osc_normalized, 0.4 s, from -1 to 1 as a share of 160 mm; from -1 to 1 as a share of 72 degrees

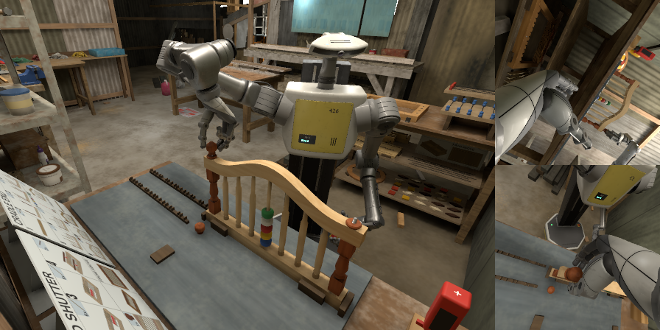R 486 -333 1059, 26 -23 -94, -68 64 -35, 39, tips 14 23 134, 25 78 135, 7 79 136, -11 44 71. L 259 138 635, 32 -56 77, -84 22 50, 104, tips 9 10 133, 25 -112 135, 6 -113 135, -11 -113 131. Base. Camera 1168 -89 1395, -85 -17 -49, -20 98 2

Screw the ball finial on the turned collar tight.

[0.004, -0.005, 0.001, -0.001, 0.002, 0.572, 0.42, 0.007, 0.024, 0.000, 0.000, -0.025, 0.000, 0.000, -0.033, 0.003, 0.000, 0.000, 0.000, 0.000, 0.000, 0.000, 0.000, 0.000, 0.000, -1.00, 0.000, 0.000, 0.000, 0.000, 0.000, 0.000, 0.000, 0.000, 0.000, 0.000, 0.000, 0.000, 0.000, 0.000, 0.000]
